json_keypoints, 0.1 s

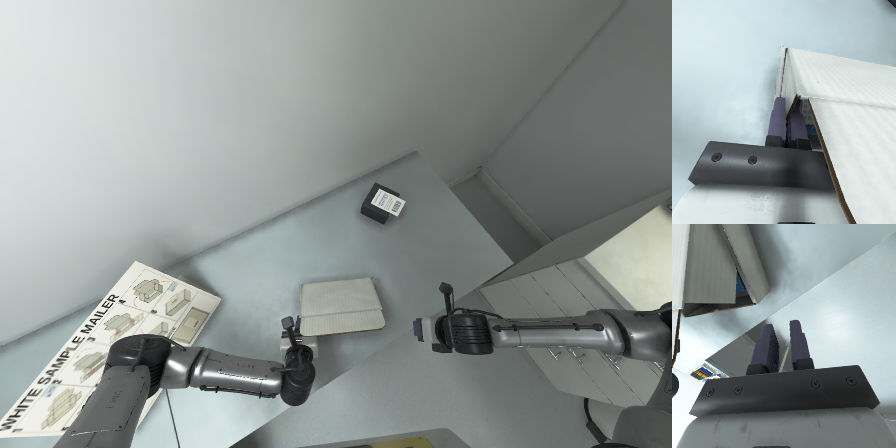R 206 -240 187, 9 25 -96, -11 -96 -26, 17. L 258 90 134, 74 -1 -67, -3 -100 -1, 2. Base. Head -6 66. Camera 219 -6 912, 40 -4 -91, -11 -99 0
{"right": {"points": [195.2, -269.9, 302.7, 208.0, -221.9, 191.9, 204.1, -257.9, 182.2]}, "left": {"points": [168.8, 91.1, 214.9, 257.6, 78.5, 134.3, 258.2, 100.9, 134.6]}, "base": [0.0, 0.0, 0.000], "head": [-0.106, 1.153]}

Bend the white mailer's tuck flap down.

{"right": {"points": [209.0, -289.1, 303.7, 209.9, -221.2, 203.1, 201.9, -254.4, 187.6]}, "left": {"points": [168.5, 91.3, 214.4, 257.5, 78.0, 134.2, 258.2, 101.6, 134.5]}, "head": [-0.104, 1.152]}
